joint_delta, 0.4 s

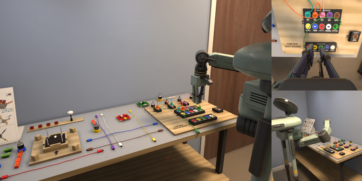R joints 72 106 -67 119 -67 100 -128, 612 -59 141, 5 -1 -100, 1 -100 1, 19. Torso joints 591. Base. Camera -172 634 539, 88 -35 -31, -38 -92 -5

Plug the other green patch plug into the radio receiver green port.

R469506485633536441644500 B500500500
